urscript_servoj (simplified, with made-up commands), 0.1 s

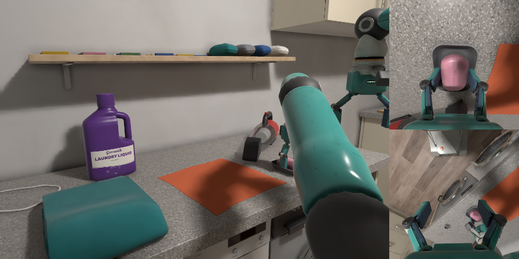R joints -43 37 72 -15 85 46, 435 65 212, 0 0 -100, 0 100 0, 96. L joints -5 59 46 -23 76 56, 658 191 31, 4 4 -100, -71 71 0, 60. Torso joints 542. Camera -257 321 356, 95 22 -22, 22 -98 -2
right: servoj([-0.7484, 0.6417, 1.2635, -0.2548, 1.4828, 0.8021])
right: rq_move(0)
left: servoj([-0.0920, 1.0355, 0.7955, -0.4066, 1.3269, 0.9728])
left: rq_move(95)
set_torso([0.542])

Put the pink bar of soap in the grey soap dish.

right: servoj([-0.7485, 0.6410, 1.2644, -0.2548, 1.4825, 0.8023])
left: servoj([-0.1044, 1.0201, 0.7602, -0.4014, 1.3785, 0.9637])
left: rq_move(96)
